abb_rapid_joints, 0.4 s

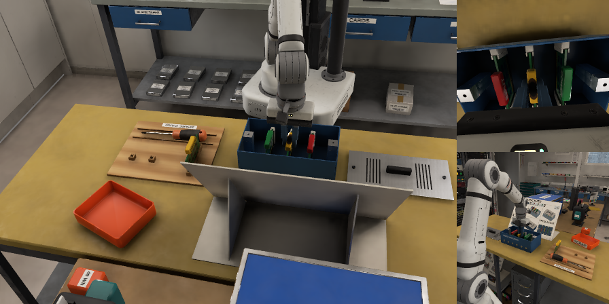R joints -26 16 106 0 58 12, 492 215 956, 0 0 -100, 26 -97 0, 13. Torso joints 399. Camera 1295 542 1712, -62 -40 -67, -49 87 -7
MoveAbsJ [-26.5,16.2,105.7,0.0,58.1,11.5], vmax, fine, tool0;
g_MoveTo 12.8;
Set_torso [398.6];

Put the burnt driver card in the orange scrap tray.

MoveAbsJ [-26.5,14.1,102.8,0.0,63.0,11.6], vmax, fine, tool0;
g_MoveTo 0.0;
